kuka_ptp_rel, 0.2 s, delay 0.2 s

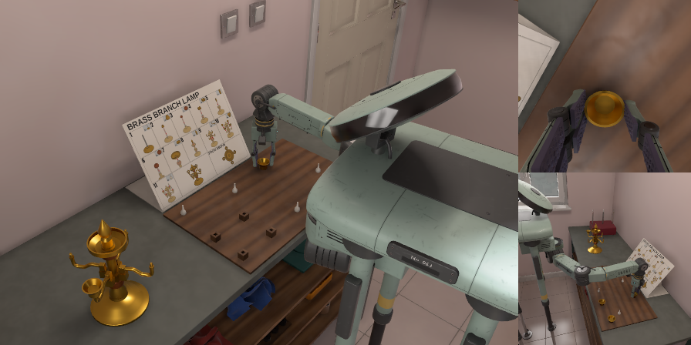R joints 78 96 -86 74 -85 95 -122, 693 -396 866, 0 0 -100, -88 -48 0, 43. Torso joints 615. Base. Camera -133 840 1903, 45 -67 -59, -82 -57 2

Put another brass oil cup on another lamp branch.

PTP_REL {A1 -0.37, A2 1.29, A3 1.30, A4 4.19, A5 1.52, A6 0.97, A7 3.29}
GRIP(37.3)
